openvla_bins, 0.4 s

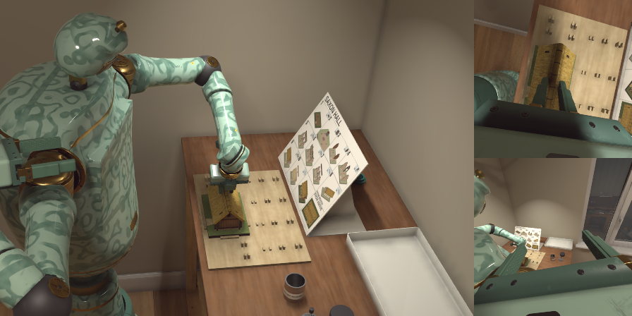R -317 -8 1128, 90 -15 42, 45 35 -82, 110. L -33 95 1901, -11 50 86, 99 -5 15, 21. Base. Camera 1276, 5 -82 -57

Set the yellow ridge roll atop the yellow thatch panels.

128 128 128 128 128 128 255 128 124 126 128 128 128 60 128 128 128
